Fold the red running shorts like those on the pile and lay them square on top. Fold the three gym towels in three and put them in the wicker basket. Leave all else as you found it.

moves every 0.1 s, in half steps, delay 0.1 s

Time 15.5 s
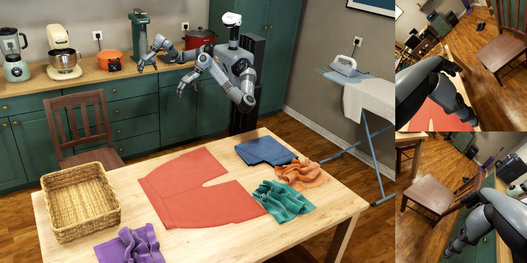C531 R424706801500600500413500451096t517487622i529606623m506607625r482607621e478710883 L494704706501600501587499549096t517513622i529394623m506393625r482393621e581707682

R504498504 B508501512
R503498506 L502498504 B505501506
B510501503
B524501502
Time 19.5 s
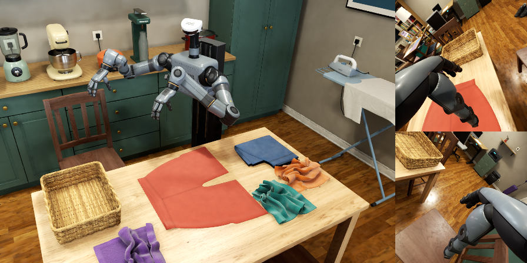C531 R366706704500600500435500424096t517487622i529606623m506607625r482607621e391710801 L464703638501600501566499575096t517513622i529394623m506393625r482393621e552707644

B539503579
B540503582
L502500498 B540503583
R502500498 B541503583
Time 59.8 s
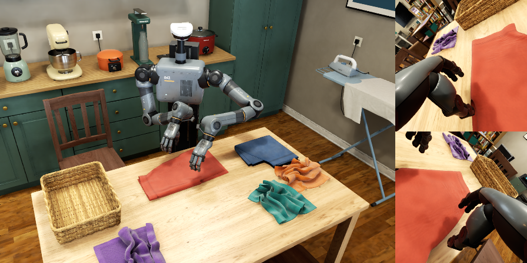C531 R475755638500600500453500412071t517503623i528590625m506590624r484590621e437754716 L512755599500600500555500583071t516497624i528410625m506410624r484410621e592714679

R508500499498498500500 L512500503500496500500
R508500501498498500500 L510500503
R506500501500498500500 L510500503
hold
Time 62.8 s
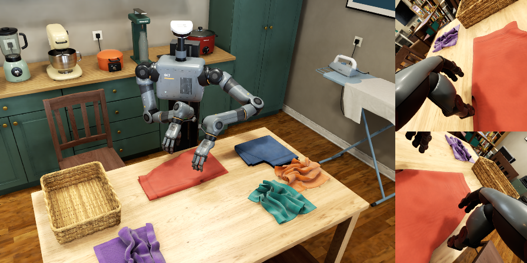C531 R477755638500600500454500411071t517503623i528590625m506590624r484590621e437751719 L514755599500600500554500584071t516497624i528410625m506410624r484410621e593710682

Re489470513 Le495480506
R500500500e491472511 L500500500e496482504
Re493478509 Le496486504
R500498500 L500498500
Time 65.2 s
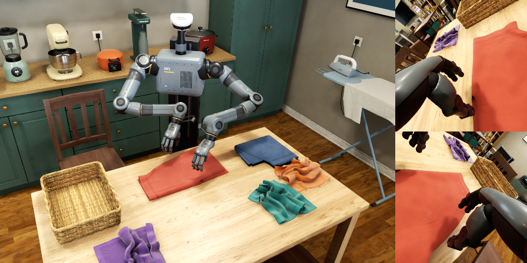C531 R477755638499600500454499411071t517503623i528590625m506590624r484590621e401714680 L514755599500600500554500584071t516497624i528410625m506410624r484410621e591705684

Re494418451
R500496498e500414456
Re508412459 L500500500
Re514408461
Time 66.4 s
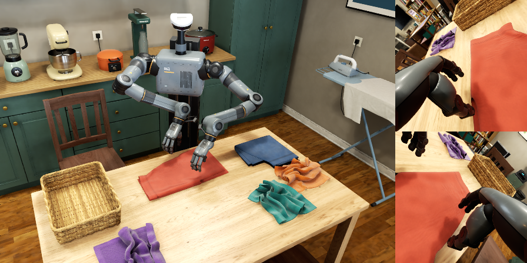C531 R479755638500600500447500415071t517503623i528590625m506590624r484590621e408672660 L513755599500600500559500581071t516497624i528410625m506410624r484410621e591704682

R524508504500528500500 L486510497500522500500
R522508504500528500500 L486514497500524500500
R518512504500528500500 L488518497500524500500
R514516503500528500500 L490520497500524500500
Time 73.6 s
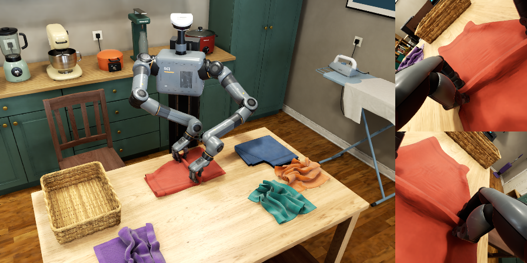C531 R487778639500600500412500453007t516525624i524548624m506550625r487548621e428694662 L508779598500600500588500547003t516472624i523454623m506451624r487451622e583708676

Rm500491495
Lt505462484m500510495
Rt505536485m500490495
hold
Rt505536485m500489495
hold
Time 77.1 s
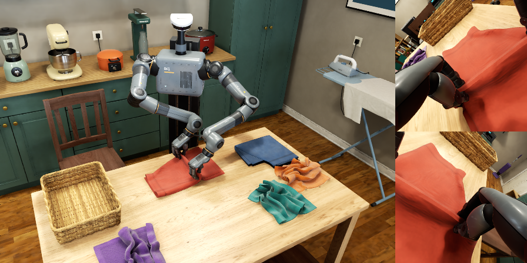C531 R487771639500600500412500453002t516530624i524548624m506550625r487549622e426691661 L508772598500600500588500547001t516469624i524452624m506451625r487451622e585705675

R500458500e493476493 L500456500
R502458500e495474493 L500456500
R500456500 L500456500
R500458502 L500456500
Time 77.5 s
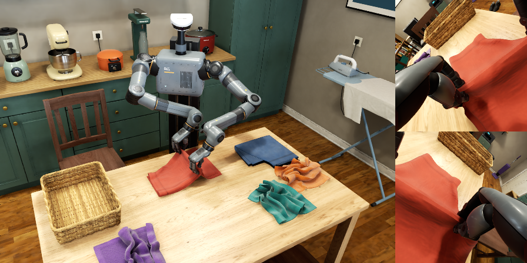C531 R487762639500600500412500453002t516530624i524548624m506550626r487549622e424686660 L508763598500600500588500547001t516469624i524452624m506451625r487451622e587702675

R500462502e492476495 L500462500
R500470500e499470494 L500470500
R500478500e501468494 L500478500
R502484500e502478496 L500484500
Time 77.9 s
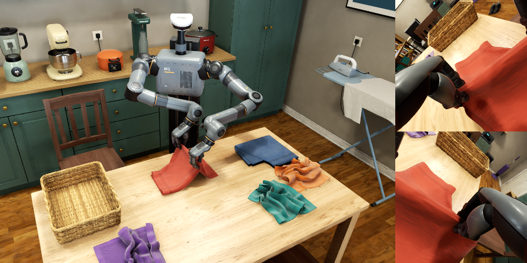C531 R487754639500600500412500453002t516531624i524548624m506550626r487549622e423681659 L508755598500600500588500547001t516469624i524452624m506451625r487451622e589699675

R502490500e500486498 L500490500
R500496502
hold
hold
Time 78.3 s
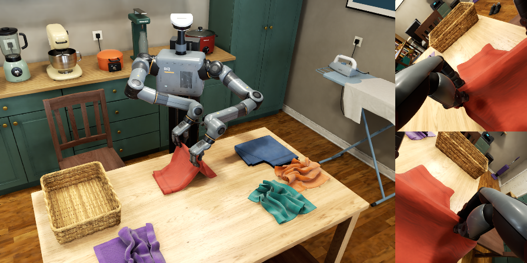C531 R487752639500600500412500453002t516531624i524548624m506550626r487549622e424678658 L508752598500600500588500547001t516469624i524452624m506451625r487451622e589698675

hold
R498492500500498500500e500486498 L502494500500498500500
R498484498500496498500e494474497 L504484500500496500500
R496474496500494498500e496458496 L506474501500494500500
R495466493500492500500 L506466501500492500500e510482501
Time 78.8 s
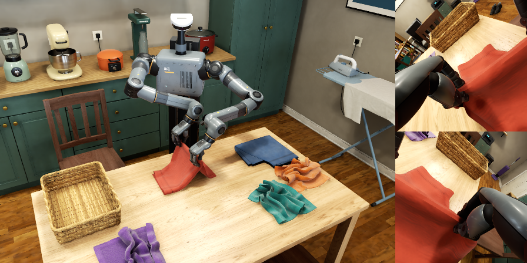C531 R487750639500600500412500452002t516531624i524549624m506550626r487549622e423675658 L509751598499600500588500548001t516469624i524452624m506451625r487451622e590697675

R493458489500488500500 L508458499500490498500
R493452487500486500500e486454501 L512452497500488498500i498520490e504484498
R493448485500486500500e490442503 L512452499500486500500t506463484m500512493e512480505
R495446486500488500500e486444505 L512450497500486500500
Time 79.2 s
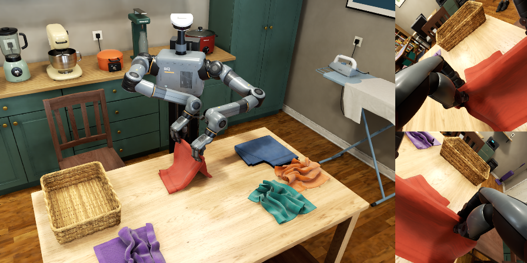C531 R485742636500600500416500445002t516531624i524549624m506550626r487549622e421666658 L510743598500600500584500554002t515469624i524451624m506450626r487451622e592694675

R498450484500488500500 L513450495500486500500
R496452482500486500500 L513452495500486500500
R494450477500486500500 L513450493500486500500
R496450478500486500500 L513452491500486500500
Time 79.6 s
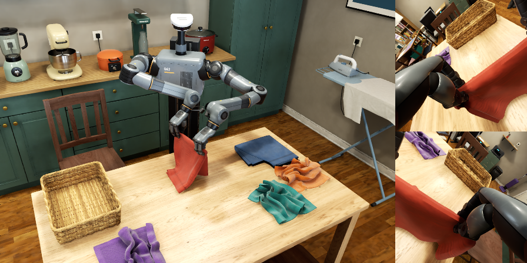C531 R484731633500600500422500437002t516531624i524549624m506550626r487549622e418656659 L513732597500600500578500563001t515469624i524451624m506450626r487451622e594689676

R496452476500486500500 L513452491500488500500
R498452476500486500500 L515452491500488500500
R500454474500486500500 L517452490500486500500
R501454472500486500500 L517454488500486500500
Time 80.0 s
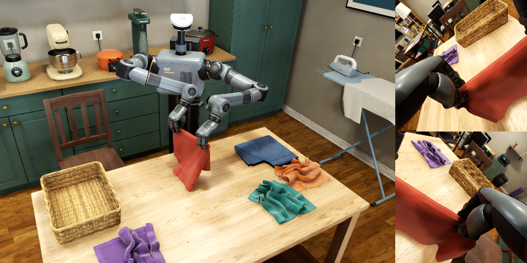C531 R484721627500600500429500429002t516531624i524549624m506550626r487549622e414651660 L516722595500600500571500570001t515469624i524451624m506450626r487451622e595685676

R501456472500486500500e491474507 L517458488500486500500
R503458472500486500500 L519458490500484500500
R504462474498486500500 L517462492500486500500
R504470478498488500500 L515470491500490500500
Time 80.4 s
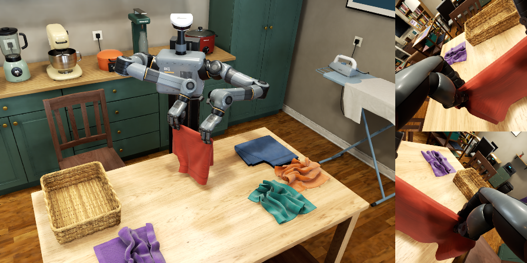C531 R484712621500600501437500422002t516531624i524549624m506550626r487549622e413646662 L520713592500600500563500578002t515469624i524451624m506450626r487451622e596681676

R502478482500492500500 L511478491500492500500
R501484486500494500500 L509484495500494498500
hold
L502496500
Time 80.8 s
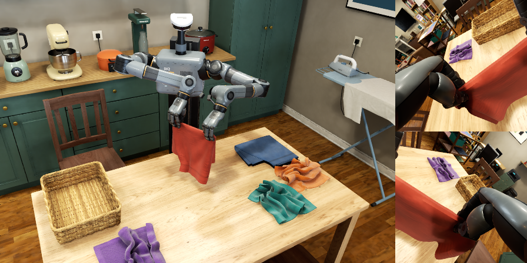C531 R485707617500600500442500418002t516531624i524549624m506550626r487549622e412645662 L522708590500600500558500582001t515469624i524451624m506450626r487451622e596679675

R498498502
hold
hold
hold
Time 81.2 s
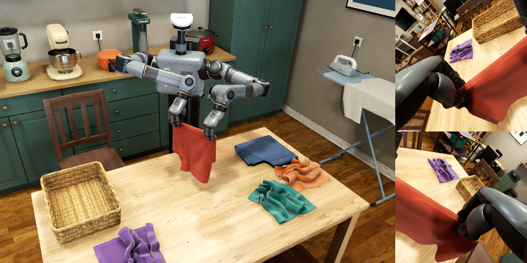C531 R485706617500600500443500418002t516531624i524549624m506550626r487549622e412645662 L523707590500600500558500582001t515469624i524451624m506450626r487451622e596679675

hold
hold
hold
hold
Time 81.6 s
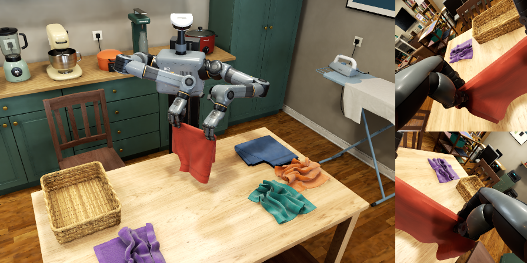C531 R485707617500600500443500418002t516531624i524549624m506550626r487549622e412645662 L523707590500600500558500582001t515469624i524451624m506450626r487451622e596679675

hold
hold
hold
hold
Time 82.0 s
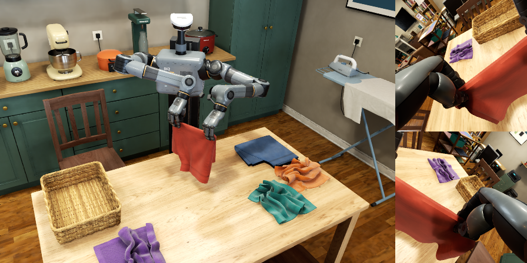C531 R485707617500600500443500418002t516531624i524549624m506550626r487549622e412645662 L523707590500600500558500582001t515469624i524451624m506450626r487451622e596679675

hold
hold
R500498500
hold
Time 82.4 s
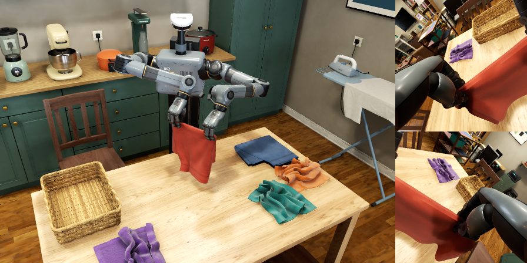C531 R485707617500600500443500418002t516531624i524549624m506550626r487549622e412645662 L523707590500600500558500582001t515469624i524451624m506450626r487451622e596679675

hold
hold
hold
hold
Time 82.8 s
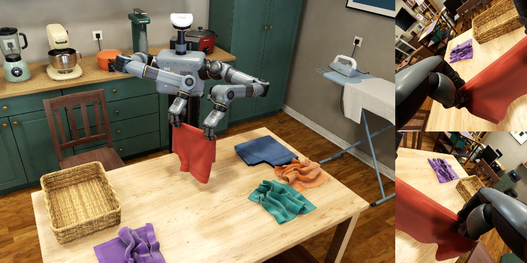C531 R485707617500600500443500418002t516531624i524549624m506550626r487549622e412645662 L523707590500600500558500582001t515469624i524451624m506450626r487451622e596679675

hold
hold
hold
hold
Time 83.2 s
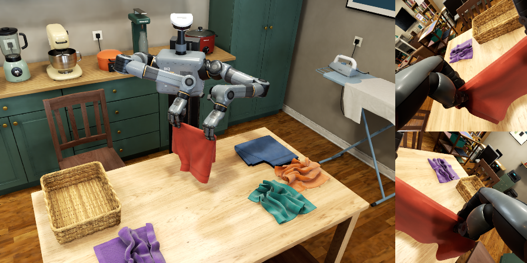C531 R485707617500600500443500418002t516531624i524549624m506550626r487549622e412645662 L523707590500600500558500582001t515469624i524451624m506450626r487451622e596679675

hold
hold
hold
hold
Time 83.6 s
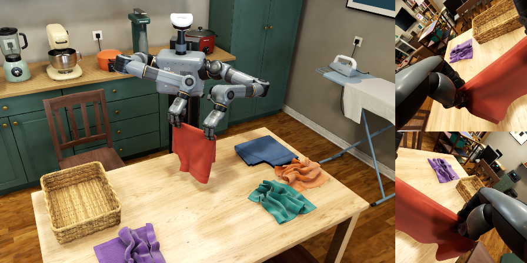C531 R485707617500600500443500418002t516531624i524549624m506550626r487549622e412645662 L523707590500600500558500582001t515469624i524451624m506450626r487451622e596679675

hold
hold
hold
hold
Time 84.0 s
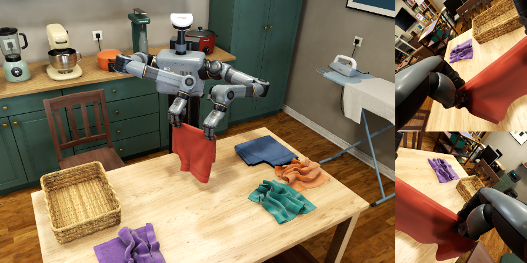C531 R485707617500600500443500418002t516531624i524549624m506550626r487549622e412645662 L523707590500600500558500582001t515469624i524451624m506450626r487451622e596679675

hold
hold
hold
B501500503
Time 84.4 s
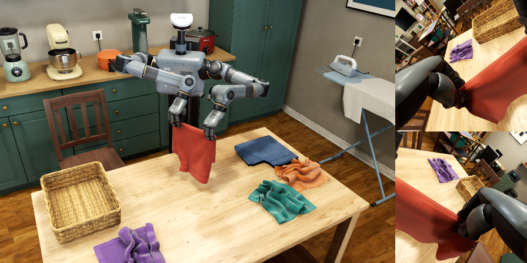C531 R485707617500600500443500418002t516531624i524549624m506550626r487549622e412645662 L523707590500600500558500582001t515469624i524451624m506450626r487451622e596679675

B502500511
B503500522
L504500500 B505500533
R504500502 B507500541
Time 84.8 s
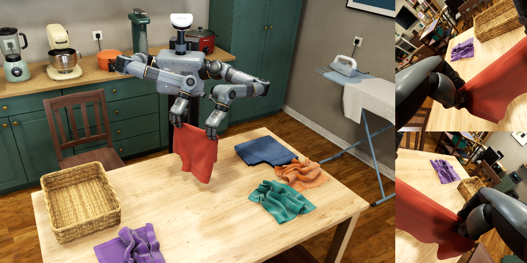C531 R488706616500600500445500417002t516531624i524549624m506550626r487549622e414645660 L526707591500600500555500583001t515469624i524451624m506450626r487451622e598679677

B508500549
R502500500 B509500556
L502498500 B510501563
B511501569
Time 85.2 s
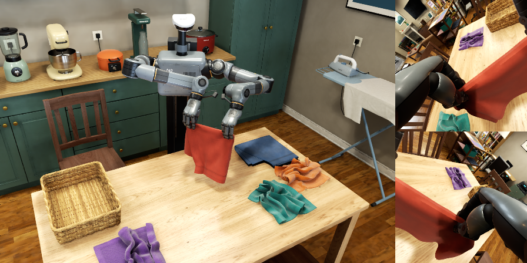C531 R506707614500600500457500410002t516531624i524549624m506550626r487549622e427645647 L548708595500600500543500590001t515469624i524451624m506450626r487451622e606679691

R502498502 L504498502 B512501574
B513501578
L502500502500498500500 B514501581
B514501583
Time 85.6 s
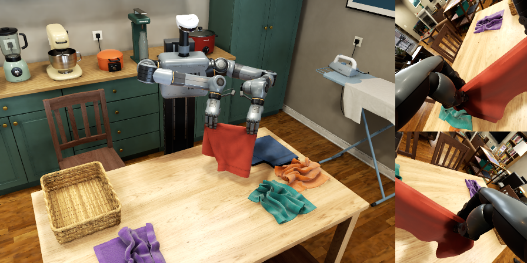C531 R534707617500600500477500403002t516531624i524549624m506550626r487549622e449645632 L579707607500600500523500597001t515469624i524451624m506450626r487451622e614678713

B514501584
B514501584
B513501582
B513501579
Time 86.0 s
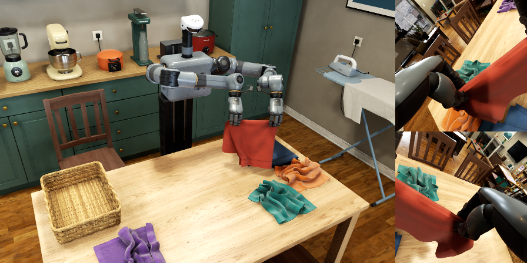C531 R563707627500600500502500400002t516531624i524549624m506550626r487549622e478645621 L610708628500600500498500600001t515469624i524451624m506450626r487451622e618678740

B512501575
B512501570
L498498500 B511501564
B510501556
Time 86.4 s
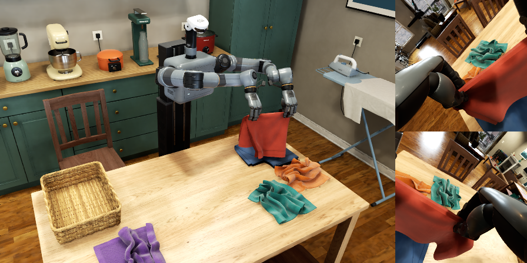C531 R588707642500600500524500403002t516531624i524549624m506550626r487548622e506645617 L633708654500600500475500597001t515469624i524451625m506450626r487451622e616678764

B508501548
L498496498 B506501540
B505501532
R496498498 B504501523
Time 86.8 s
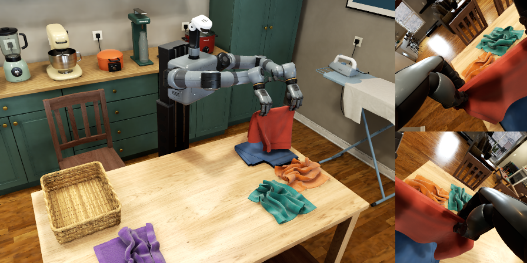C531 R601707654500600500537500407002t516531624i524549624m506550626r487548622e524645618 L644708671500600500462500593001t515469624i524451625m506450626r487451622e611678780

R496498498m500487493 L498500498 B503500513
R496498496 L498500496500502500500
hold
hold
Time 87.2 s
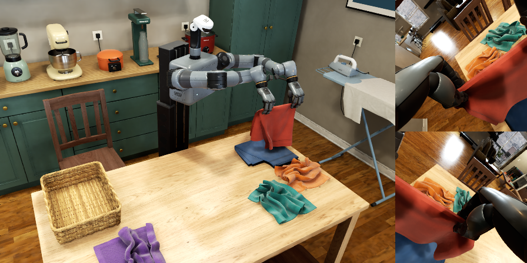C531 R606707660500600500543500410002t516531624i524549624m506550626r487548622e530645619 L648708679500600500457500590001t514469624i524451625m506450626r487451622e610679784

hold
L500498502
hold
hold
